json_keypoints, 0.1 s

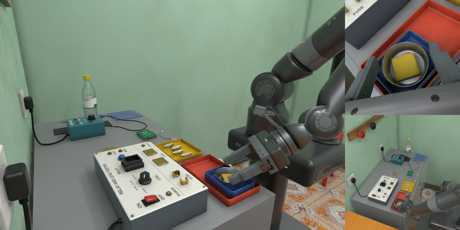R 396 148 48, 66 -49 -57, -59 -80 0, 77. Camera 765 473 329, -50 -82 -29, -85 52 0
{"arm": {"points": [316.8, 206.8, 116.5, 424.9, 186.9, 48.2, 367.3, 109.0, 48.4]}}

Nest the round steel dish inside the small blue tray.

{"arm": {"points": [308.0, 214.5, 150.2, 416.1, 194.5, 81.9, 358.4, 116.6, 82.2]}}
